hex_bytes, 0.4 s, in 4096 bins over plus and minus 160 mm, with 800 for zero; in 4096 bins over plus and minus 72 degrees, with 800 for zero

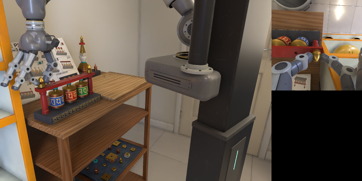R -348 223 730, -3 100 -4, -51 -4 -86, 17, tips 0 -22 176, 30 111 168, 0 18 178, -30 112 167. Base. Camera 396, 1 34 94, 100 -2 0

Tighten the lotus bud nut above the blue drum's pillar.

8008008007F67F883BFCB8007D280C80080480980084D8198007B1834800800800
